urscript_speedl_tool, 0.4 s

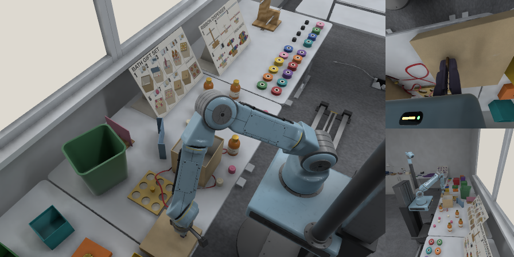R -28 1042 397, 0 100 -1, -50 -1 -87, 4. Base. Camera 1093, 0 76 65, 100 -1 0

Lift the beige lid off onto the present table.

speedl(in_tool([0.000, 0.000, 0.000, 0.00, 0.00, 0.00]), a=5)
rq_move(195)
set_base([0.000, 0.000, 0.000])
